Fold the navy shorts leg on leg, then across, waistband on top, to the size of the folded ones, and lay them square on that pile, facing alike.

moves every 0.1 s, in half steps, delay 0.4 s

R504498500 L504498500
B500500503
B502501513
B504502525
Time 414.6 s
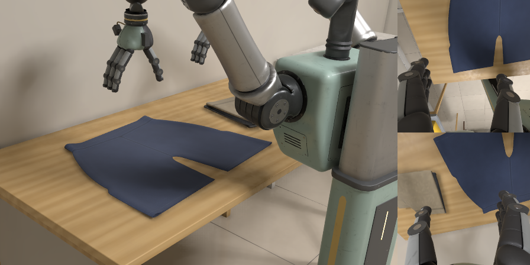C524 R520615675501600499421500439126t500425645i523574647m500574647r477574647e594543653 L463607572500600500579500562126t500576645i523426647m500426647r477426647e503537508

R500500498 B505503537
B506504548
B507505557
B508506565
B509506570
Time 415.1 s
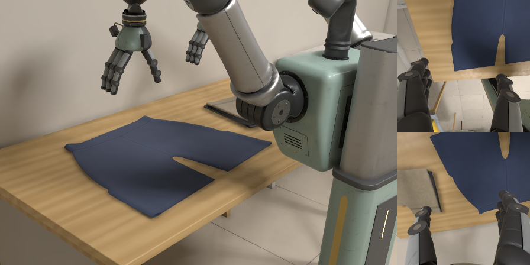C524 R515615672501600499423500436126t500425645i523574647m500574647r477574647e590543652 L462607567500600500576500565126t500576645i523426647m500426647r477426647e504537504

B509506575
B509506576
B509507574
B510507573
L502498500 B509506567
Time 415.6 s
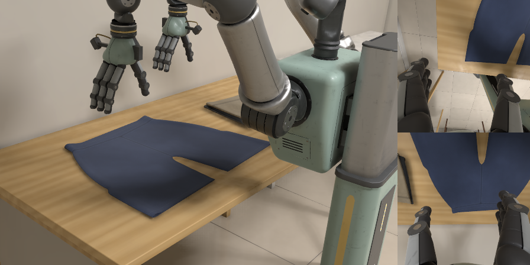C524 R485615648501600500442500419126t500425645i523574647m500574647r477574647e565543649 L460607533500600500557499582126t500576645i523426647m500426647r477426647e515537485

B507505559
B506504551
B505503542
B504502531
B502501517
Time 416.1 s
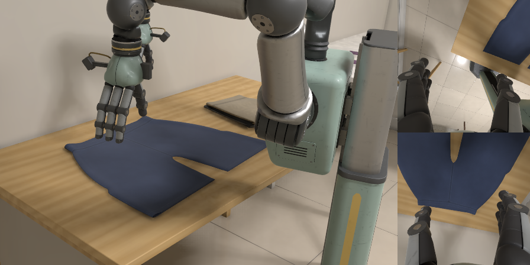C524 R461615617501600500464501407126t500425645i523574647m500574647r477574647e537543637 L466607500500600501535499594126t500576645i523426647m500426647r477426647e534537466

hold
hold
B500500500
B504504502
B513513505
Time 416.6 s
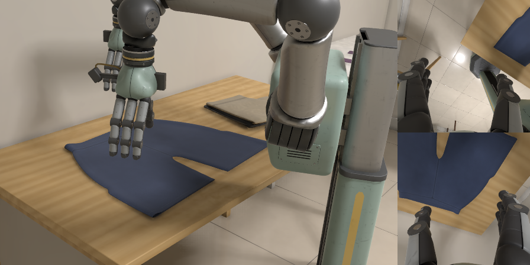C524 R453615598501600500477501403126t500425645i523574647m500574647r477574647e524543628 L474607482500600501522499598126t500576645i523426647m500426647r477426647e546537458

B520520507
B520520507
B512511504
hold
hold
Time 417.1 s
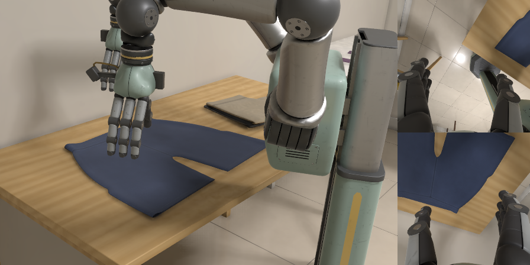C524 R449614595500600500478500402126t500425645i523574647m500574647r477574647e521543625 L472606479500600500521500598126t500576645i523426647m500426647r477426647e544537456

hold
hold
hold
hold
hold
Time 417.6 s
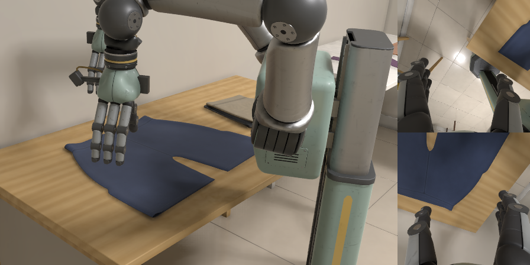C524 R444614590501600500479500402126t500425645i523574647m500574647r477574647e514542622 L467606475500600500520500598126t500576645i523426647m500426647r477426647e539537452

hold
hold
hold
hold
L502502498502498500500
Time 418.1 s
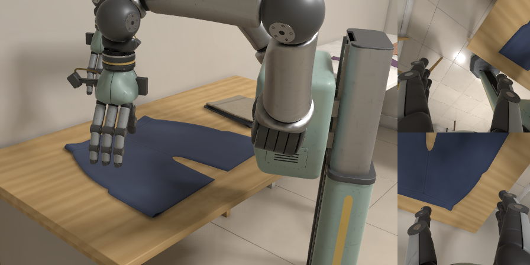C524 R443615589501600500479500402126t500425645i523574647m500574647r477574647e514543621 L466607474500600501520499598126t500576645i523426647m500426647r477426647e539537452

L508502495504498500500
L511504491506496501500
L513508487508494501500
L515512486510494501500
L515514486512492501500e515524470
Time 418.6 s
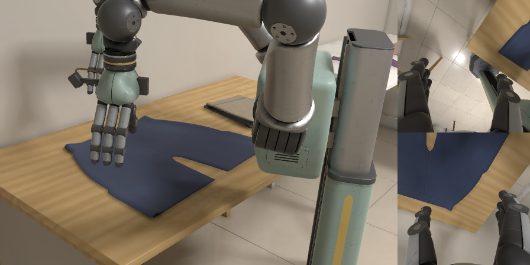C524 R443615589501600500479500402126t500425645i523574647m500574647r477574647e514543621 L466607474500600501519498598126t500576645i523426647m500426647r477426647e539538451

L517518486516492500500e519530468
L521524488518492498500
L521530490520492498500
L519534494522494498500
L518538502522496498500
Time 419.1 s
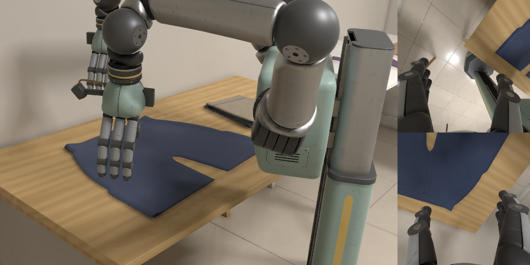C524 R443615589501600500479500402126t500425645i523574647m500574647r477574647e514543621 L469611470499599512513489599126t500576645i523426647m500426647r477426647e543543444

L517540510524496497500
L516544520526498495500
L513546531528502495500
L511546541528504495500e484580464
L507544549526506495500e476586466
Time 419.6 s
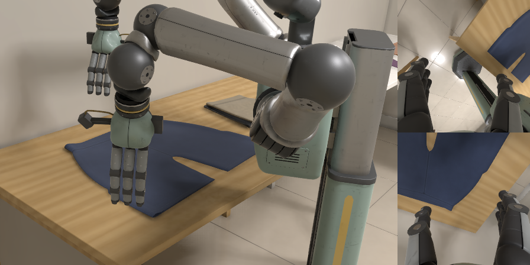C524 R443615589501600500479500402126t500425645i523574647m500574647r477574647e514543621 L474620469500595532507468595126t500576645i523426647m500426647r477426647e547558432

L504540554524506495500e469582475
L501536560522508496500e462578482
L499534568518512496500e448578488
L500530576516514496500e441574494
L501524580514516496500e436564503
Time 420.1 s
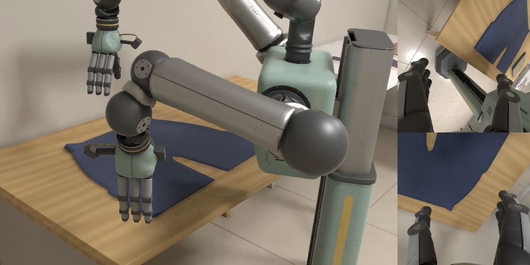C524 R443615589501600500479500402126t500425645i523574647m500574647r477574647e514543621 L477632478506585553507447584126t500576645i523426647m500426647r477426647e545580421

L499518583510518499500e429552510
L499516583506518499500e427548516
L501510580502516502500e430534522
L502508578498516504500e428520526
L506506576496518504500e425506530
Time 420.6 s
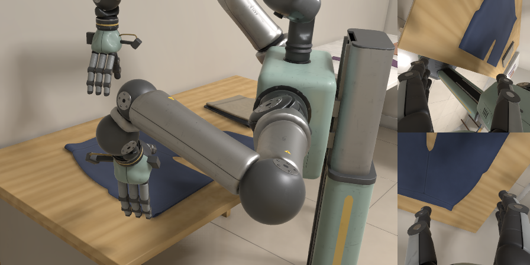C524 R443615589501600500479500402126t500425645i523574647m500574647r477574647e514543621 L476642500518573566514432572126t500576645i523426647m500426647r477426647e532599418

Re497504494 L510504575492520505500e422496537
L512504569489518505500e424486538
L511502561487516507500e432474544
L512502555485516510500e436466543
L515506547483516512500e444460544
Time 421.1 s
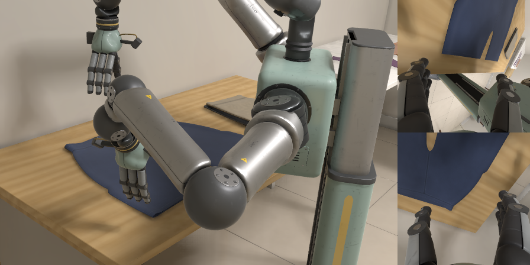C524 R443615589501600500480500402126t500425645i523574647m500574647r477574647e514542622 L477645521527574561528433569126t500576645i523426647m500426647r477426647e511607425

L512506539481514512500e451452548
L509506531479512514500e457446549
L509506523479510514500e467442548
L506506515477508515500e471442547
L501504510478506517500e477442547
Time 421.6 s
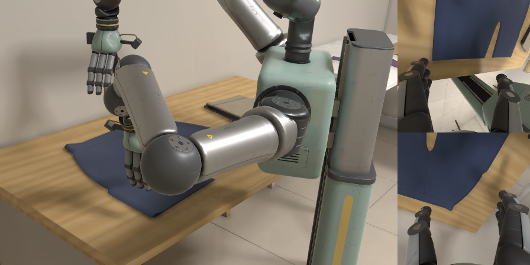C524 R443615590501600500479500402126t500425645i523574647m500574647r477574647e514543621 L480647536529584545544446572126t500576645i523426647m500426647r477426647e493599437

L498504504480506516500e486442542
L498504500481504514500e492446537
L496504496481502514500e496448535
L493500493483502514500e500452534
L493498493485502514500e503456530
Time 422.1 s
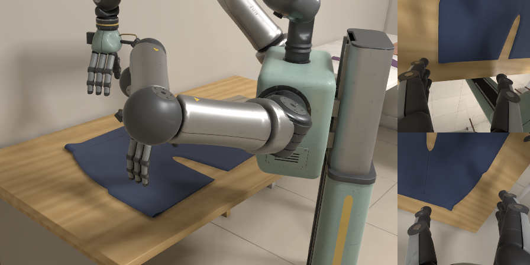C524 R443615590501600500479500402126t500425645i523574647m500574647r477574647e514543621 L480649540519595524557469576126t500576645i523426647m500426647r477426647e484584450

L493498491485500512500e503462528
L493498491487500509500e503468526
L493498493491500509500e504474520
L495498494493498509500e504478516
L498498496495498507500
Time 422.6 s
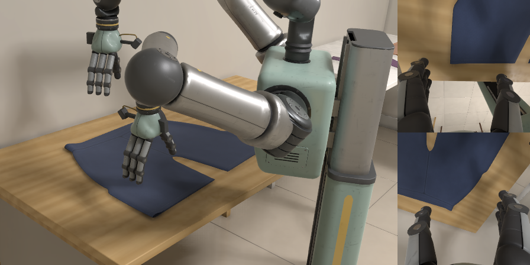C524 R443615590501600500479500402126t500425645i523574647m500574647r477574647e514543621 L477650538507599508561489579126t500576645i523426647m500426647r477426647e484569459

L500498498496500502500
hold
hold
hold
hold
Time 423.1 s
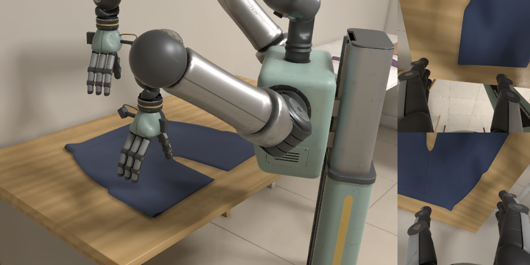C524 R443615590501600500479500402126t500425645i523574647m500574647r477574647e514543621 L475650536500600501561499580126t500576645i523426647m500426647r477426647e485563464

hold
L504496502
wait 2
R502500502
R497508506500502500500t500502500i500499500m500499500r500499500e498504498 L504502502t500498501i500501501m500501501r500501501e503492506
R491518513500504500500t500506502i500497501m500497501r500497501e496504500 L504506502t500494502i500503501m500503501r500503501e505488508
R490524517500506500500t500503500i500497500m500497500r500497500e490510505 L502508502t500497500i500503500m500503500r500503500e503490508
R486528520500508500500t500505502i500497501m500497501r500497501e483518510 L502510502t500495502i500503501m500503501r500503501e503496506
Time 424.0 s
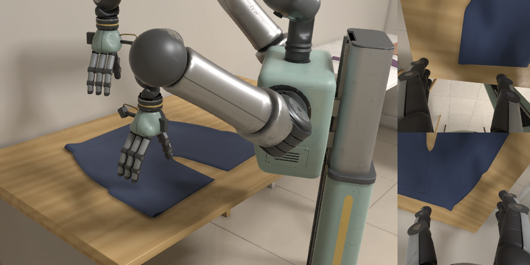C524 R443615590501600500479500402126t500425645i523574647m500574647r477574647e514543621 L475649535500600500561500580126t500576645i523426647m500426647r477426647e485562464

R482532522500508502500t500499499i500500499m500500499r500500499e479522512 L502512502t500502499i500499499m500499499r500499499e499500506
R482534524500510502500t500502499i500498499m500498499r500498499e479522514 L502512502t500499499i500502499m500502499r500502499
R482536524500510500500i500497499m500497499r500497499 L502512504t500498498i500503499m500503499r500503499
R481536524500510500500t500503499i500496500m500496500r500496500 L504514502t500497499i500504500m500504500r500504500
R479540526498510502500t500503499i500495500m500495500r500495500 L502516502t500497500i500505500m500505500r500505500
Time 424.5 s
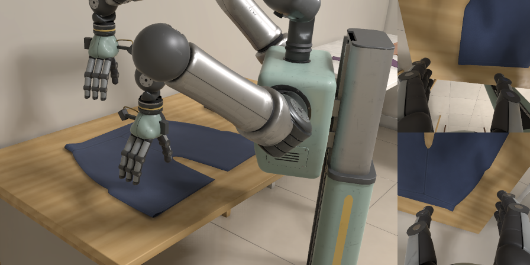C524 R440619592501600500476500403124t500429646i523571647m500571647r477571647e512544622 L476651536500600500561500580125t500572646i523429647m500429647r477429647e486560465

R477542527498510502500t500503500i500495500m500495500r500495500 L502516502t500497500i500505500m500505500r500505500
R477540527500510500500t500503500i500495500m500495500r500495500 L504516502t500497500
R477542529500510500500t500503500i500495500m500495500r500495500 L504516502t500495500i500504500m500504500r500504500
R477544527500510502500t500503500i500496500m500496500r500496500 L502516502t500497500i500504500m500504500r500504500
R477544529500512502500t500504500i500495500m500495500r500495500 L502516502t500496500i500504500m500504500r500504500
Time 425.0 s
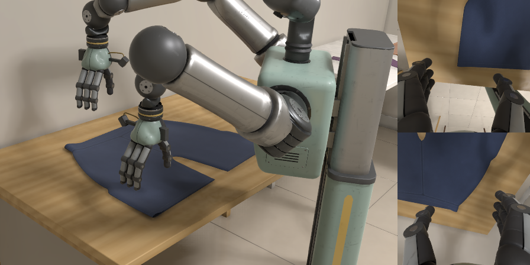C524 R435630598501600500467501406118t500431645i523567647m500567647r477567647e507551627 L476655536500600500561500580119t500569645i523432647m500432647r477432647e485562466

R475542529500512502500i500495500m500495500r500495500 L502516502t500496500i500504500m500504500r500504500
R477542529500510502500t500505500i500495500m500495500r500495500 L504516502t500496500i500504500m500504500r500504500
R477544529500510500500i500495500m500495500r500495500 L504516502t500493500i500505500m500505500r500505500
R479542528500510500500t500505500i500495500m500495500r500495500 L502516502t500496500i500505500m500505500r500505500
R479540524500510502500i500496500m500496500r500496500 L502516502t500494500i500505500m500505500r500505500
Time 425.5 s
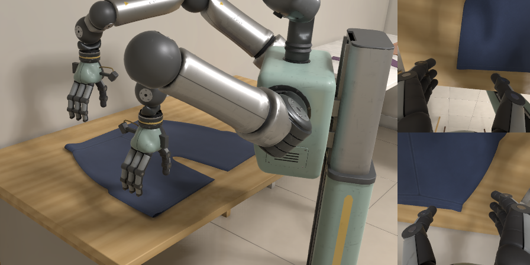C524 R427643606501600500457500410105t500436645i523559647m500559647r477559647e500559629 L476661536500600500561500580106t500564645i523440647m500440647r477440647e483564466

R479538524500510502500t500505500i500495500m500495500r500495500 L502514502t500492500i500505500m500505500r500505500
R480536522500510500500 L504514502i500505500m500505500r500505500
R482534522500508500500t500504500i500495500m500495500r500495500e481548492 L502512500t500497499i500505500m500505500r500505500
R484532520500508502500t500504500i500497500m500497500r500497500e481546494 L502510500i500505500m500505500r500505500
R486528520500508502500t500504500i500496500m500496500r500496500 L502510502t500499500i500505500m500505500r500505500
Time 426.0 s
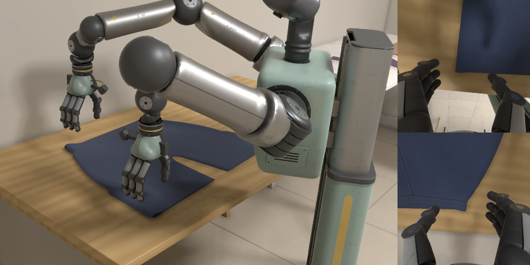C524 R420655614500600500448500415092t500442645i523552647m500552647r477552647e495569630 L476666536500600500561500580094t500558645i523446647m500446647r477446647e480567468

R490524515500506500500t500505500i500498500m500498500r500498500 L502510502t500497500
R491520513500504500500t500505500 L502508502t500496500
R495512509500502502500t500505500 Lt500495500
Rt500503500i500498500m500498500r500498500 Li500502500m500502500r500502500
Rt500508500i500495500m500495500r500495500 Lt500492500i500505500m500505500r500505500
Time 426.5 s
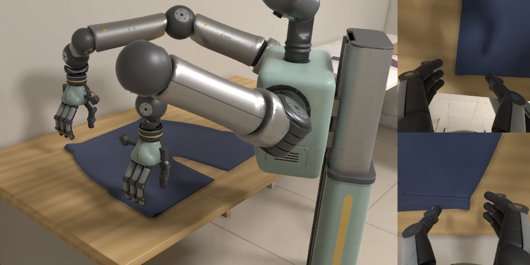C524 R414664619500600500442500419083t500446645i523547647m500547647r477547647e490579628 L476669536500600500561500580082t500552645i523452647m500452647r477452647e479569468

Rt500502500i500499500m500499500r500499500 Lt500499500i500500499m500500499r500500499
R504498500t500503500i500499500m500499500r500499500 Li500499500m500499500r500499500
Rt500499500i500502500m500502500r500502500 Lt500502500
R506498499 Lt500501500
hold
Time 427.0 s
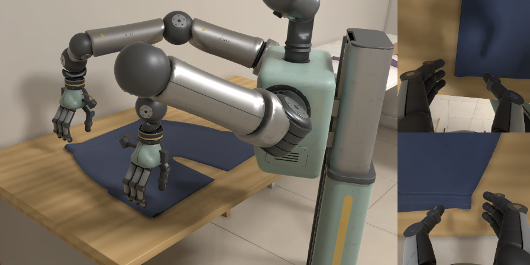C524 R412668621500600500439500420074t500453645i523544647m500544647r477544647e489582628 L476671536500600500561500580073t500547645i523456647m500456647r477456647e478569469

R506496501 L502498500
hold
hold
hold
R502504502 L502504502t500499500i500501500m500501500r500501500
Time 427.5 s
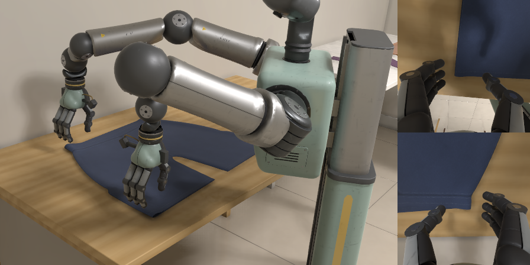C524 R413668621500600500440500420072t500454645i523544647m500544647r477544647e490582628 L476671536500600500561500580073t500547645i523455647m500455647r477455647e478569469

R502510502t500501500i500499500m500499500r500499500 L502508500i500502500m500502500r500502500
R502514500t500503500i500498500m500498500r500498500 L500510500t500497500
R502516500t500501500 L500512500t500493500i500504500m500504500r500504500
R502518500i500499500m500499500r500499500 L502514500t500498500i500502500m500502500r500502500
R500518500t500506499i500496500m500496500r500496500 L504514500t500496500i500503500m500503500r500503500e495504509
R500520500t500501500i500499500m500499500r500499500 L502514500500502502500t500490499i500506500m500506500r500506500
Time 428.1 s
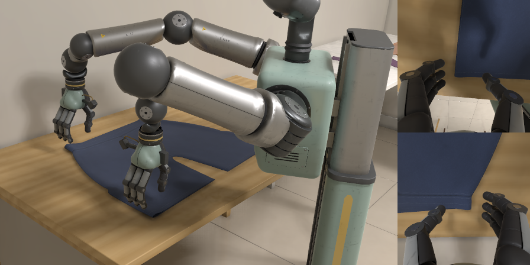C524 R413669621500600500440500420072t500454645i523544647m500544647r477544647e489583628 L476672536500600500561500580073t500546645i523456647m500456647r477456647e478570469

R502522500t500504500i500496500m500496500r500496500 L502516500t500498500i500503500m500503500r500503500
R500520500t500505500i500497500m500497500r500497500 L502516500t500496500i500502500m500502500r500502500
R500518500t500501500i500499500m500499500r500499500 L502514500t500501500i500501500m500501500r500501500
R502518502 L502514500
R502516502t500505499i500497500m500497500r500497500 L502512500i500502500m500502500r500502500
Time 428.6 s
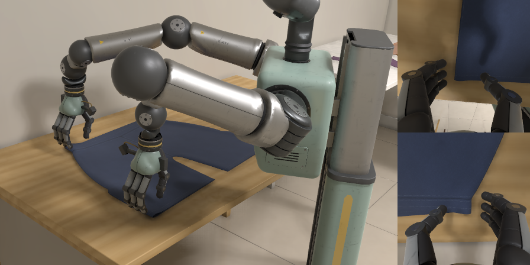C524 R412674621500600500439500420067t500457645i523542647m500542647r477542647e488586628 L476675536500600500561500579066t500542645i523459647m500459647r477459647e477571470

R502512502t500501500i500499500m500499500r500499500 L502510500
R502510500t500502500 L502508500
R502506500t500508499i500495500m500495500r500495500 Lt500499500
Rt500502500i500499500m500499500r500499500 L502504500
Rt500507500i500497500m500497500r500497500
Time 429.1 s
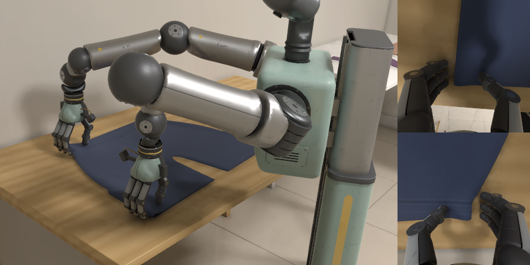C524 R411680621500600500439500420062t500460645i523539647m500539647r477539647e487590627 L475680535500600500561500579058t500538645i523462647m500462647r477462647e475574470

Rt500498500i500501500m500501500r500501500
R504502502498500500500t500500501i500498500m500498500r500498500 Lt500498501i500502500m500502500r500502500
Rt500503500 L502506502498498500500t500498500i500501500m500501500r500501500
R504504504t500508499i500496499m500496499r500496499 Lt500492499i500504499m500504499r500504499
R504504504t500514497i500493499m500493499r500493499 L504506504498498500500t500484497i500508499m500508499r500509499
R504504504t500520495i500490498m500490498r500490498e498518498 Lt500482497i500510499m500510499r500510499
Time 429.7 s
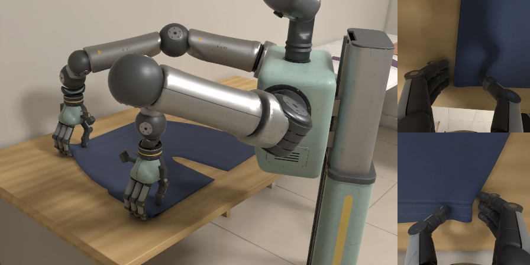C524 R411681621500600500439500421054t500464645i523536647m500536647r477536647e487592626 L476681535500600501561500579057t500538645i523463647m500463647r477463647e475575470

R504504504498500500500t500521494i500489498m500489498r500489498e499516494 L502506502t500475493i500513498m500514498r500514498
Rt500516496i500490499m500490499r500490499 L502504502t500480495i500512498m500512498r500512498
R506500503t500508499 L504504502t500487497m500510499
Rt500502501 L506502503t500496500i500505500m500505500r500505500
R506498503t500497503i500499501m500500501r500500501 Lt500503502i500501501m500501501r500500501
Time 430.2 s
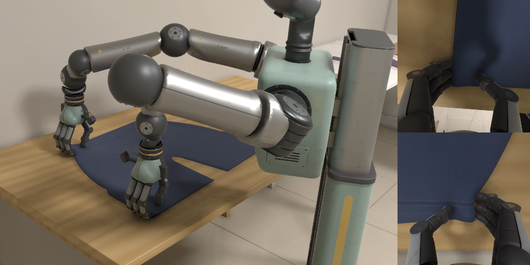C524 R412681622500600500439500420044t500470644i523531646m500531646r477531646e487593627 L476681536500600500561499580046t500532643i523468646m500468646r477468646e475575471

R507498505t500492503i500502501m500502501r500502501 L506502503t500509505i500497502m500498502r500497502
Rt500489504i500503502m500503502r500504502 L507502505t500513505i500495502m500496502r500495502
R505500506t500491503i500500501m500501501r500501501 Lt500511505i500497502m500498502r500497502
R507500505t500493503 L504504504t500510504
Rt500497502 L504504504t500506503
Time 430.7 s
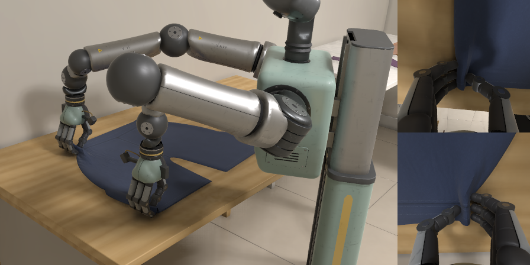C524 R412682622500600499439499420017t500485641i523521645m500521645r477521645e487592629 L476682537500600499560501580015t500512640i523481644m500480644r477481644e474575472

R506502503t500498501i500499500 L507506505t500504502
R506502503t500507498i500496499m500496499r500496499 Lt500497499i500504499m500504499r500503499
R507504505t500516494i500491497m500491497r500491497 L507506505t500489497i500508498m500508498r500508498
Rt500524490i500486496m500486496r500486496 L507506505t500482492i500512496m500513496r500512496
R504500504t500524488i500486495m500486495r500486495 L506504503t500477489i500514495m500514495r500514495
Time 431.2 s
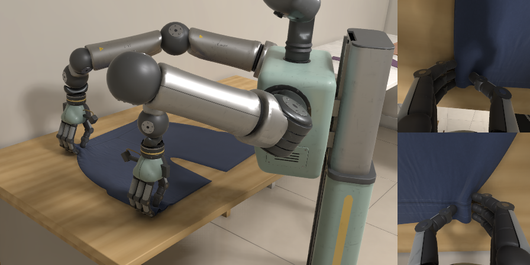C524 R413681623500600499439499421027t500478644i523523646m500523646r477523646e488591630 L477681537500600500560500580024t500519643i523478647m500477647r477478646e474575473

R504498504t500518491i500488497m500488497r500489497 L504502504t500480490i500512496m500513496r500512496
R506498503t500513494i500491498m500488497r500491498 L504500504t500486494i500509498m500511497r500509498
R506498503i500492498 L506500503m500512497
R505498506t500513494i500492498m500486496 Lt500488494i500507498m500513496r500505499
R505500506t500514493i500491497m500485495r500493498 L506502503t500488494i500507498m500515496
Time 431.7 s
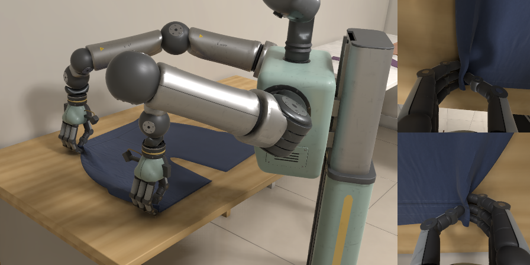C524 R413682624500600499439500421004t500493639i523514644m500515644r477513644e488591632 L477681538500600500560501580008t500509640i523485644m500483645r477486644e473575474

R506500503t500515492m500484494 Lt500487493i500507497m500516495r500504499
R506500503i500490496r500492497 L506502503i500507498
R507502505t500515491m500483494 L507504505t500487493i500507498m500518495r500503500
Lt500487492
Rt500516491m500482494 Lt500486492r500502500
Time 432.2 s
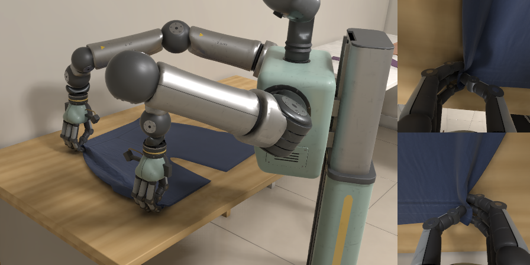C524 R414682625500600499439499421002t500496639i523509644m500516646r477508643e488590633 L478681539500600499560501580000t500502638i523493643m500483645r477497641e473575475

Rr500493497 L504504502i500507497m500520494r500502499
Ri500490496 Lr500502499
Rr500493497 Lt500486491i500507497r500502499
Rm500481493r500493497
Rt500516491 Lr500502500
Lt500485491
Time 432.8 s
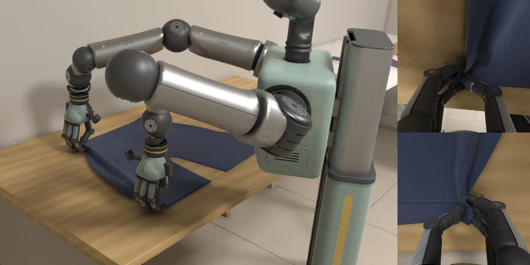C524 R414682625500600499439499421001t500497639i523508644m500516646r477506643e489590634 L478681540499600499560501580000t500500639i523496643m500483646r477500641e473574476

hold
Ri500489495r500493497 Li500507497m500521493
hold
Rm500480492r500492497
Lr500501499
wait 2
R502498504 L504498504500500500500r500501500
R504492504 L506490503m500522493
R504488504498500500500 L506478503498500500500t500485490i500507497
R504484504498500502500t500517490 L507470505t500484490
R506482503498500502500 L507466507498500502500i500507497m500522492
R506480503498500502500 L507464507i500507497r500501500e513470511
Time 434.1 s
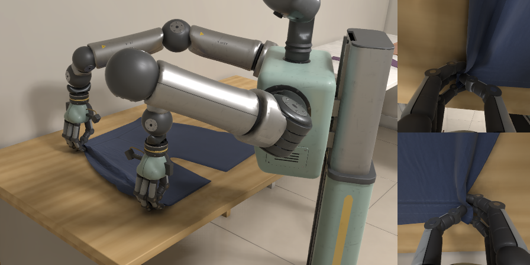C524 R414681625500600499439499421001t500497640i523508644m500516647r477504643e489590634 L479681540499600499560501580000t500500639i523497643m500483647r477502640e473574476

R504480504496500502500 L509462509498500502500e513470513
R506480503m500479492 L509462511498500502500t500484490i500507497
R506478503498500502500r500493497 L509460513496500502500t500483489m500523491r500502499
R506478503498500502500 L511460513
R509480505496500502500i500489496 L514458515496502502500i500507497
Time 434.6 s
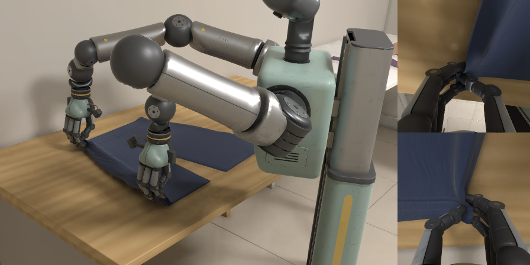C524 R415677626499600498439497421001t500498640i523507644m500516647r477504643e490587637 L480672542498600497560503580000t500500640i523498643m500483648r477503641e475568478

R509478505496500502500 L514458517
R509478507496500502500 L514458519498500502500
R509478505t500517489 L514460519496500502500
R509480505498500502500i500490495 L516460518
R509480505498500502500 L516462520498500500500
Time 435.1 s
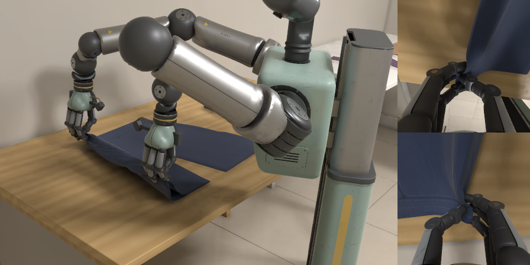C524 R416672626497600495439494421001t500498640i523507644m500516648r477503643e492583642 L482662545496600495560506579000t500499640i523499643m500483648r477504640e478561481

R509480507496500502500 L516462520498500502500
R509480505r500494497 L516464520496500502500e517472526
R509482507498500502500 L517466522m500524491e517472526
R509482507498500502500 L516468520498500502500e523470524
R509484505498500502500 L516470518498500502500e530466521
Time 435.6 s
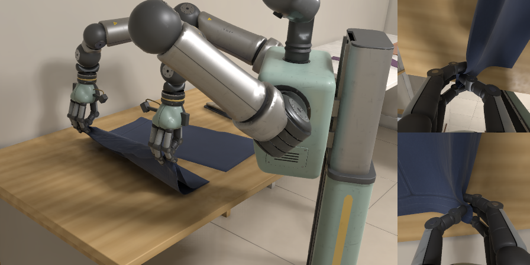C524 R418666628495600492439491421001t500498640i523505645m500516648r477503643e495579647 L486650551494600492560509579000t500499640i523500643m500483648r477504640e482554486

R508486503498500502500 L516472518e528470521
R508488503 L514476517498500500500
R506490503498500500500 L512480515
R504492504498500500500r500494497 L509486509
hold
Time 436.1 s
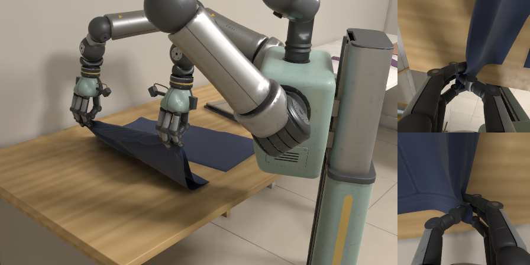C524 R420662630493599490439488421001t500498640i523505644m500516648r477502643e498577652 L490642557492599490560513579000t500499640i523500643m500483648r477504640e489545493

hold
hold
hold
hold
hold
R500498498 L502498498
